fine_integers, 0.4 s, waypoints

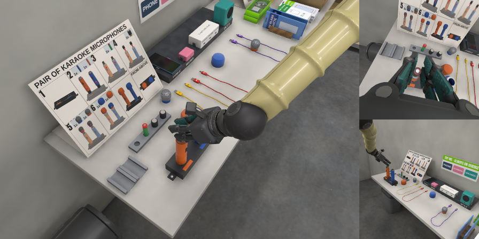R 753 133 202, 69 16 -70, 22 -98 -1, 17. Base. Camera 426 439 815, 45 -42 -79, -67 -74 1
75284,13324,20182,-28027,-3018,-11655,1704,0,0,0

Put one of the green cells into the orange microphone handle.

75316,13315,20122,-28040,-3021,-11632,3420,0,2,0
